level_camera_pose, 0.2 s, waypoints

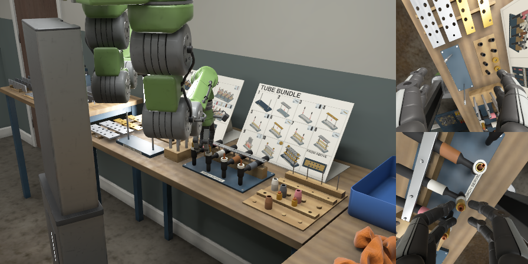R 21 573 1354, 0 100 0, -28 0 -96, 23, tips 18 -20 146, 18 19 147, -18 19 146, -18 -19 147. L -257 460 1661, 0 100 0, 92 0 40, 126, tips 18 74 147, 18 -74 147, -18 -74 147, -18 74 147. Base. Camera 1529, 0 35 93, 100 0 0
R505643588500600500472500404023t500500500i500500500m500500500r500500500 L436615665500600500592500540126t500500500i500500500m500500500r500500500 B500500500

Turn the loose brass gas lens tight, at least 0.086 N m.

R505643586500600500526500403023i500501500
